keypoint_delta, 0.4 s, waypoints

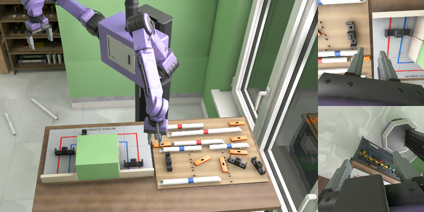R -531 1017 1490, 0 100 0, 67 0 74, 94. L 32 1190 1025, -1 100 1, -99 -1 12, 33. Base. Camera 1349, 3 69 72, 100 -4 0

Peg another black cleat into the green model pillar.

R500500500500500499500500499 L566567495503502488503500512 B500500500
